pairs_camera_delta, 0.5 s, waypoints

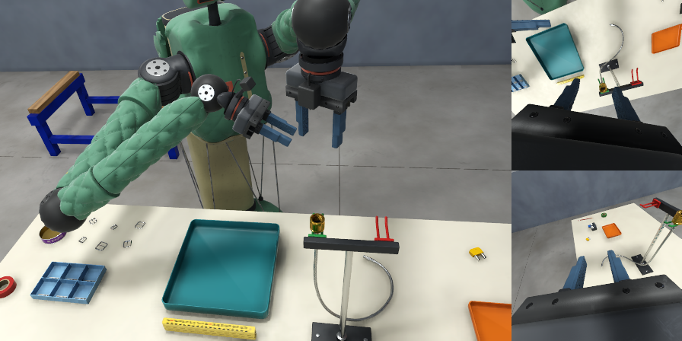R 76 -83 936, 88 47 0, -31 57 -76, 40. L 116 -66 724, 9 77 64, 77 35 -53, 60. Camera 930, -9 -77 -63

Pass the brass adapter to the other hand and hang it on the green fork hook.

done
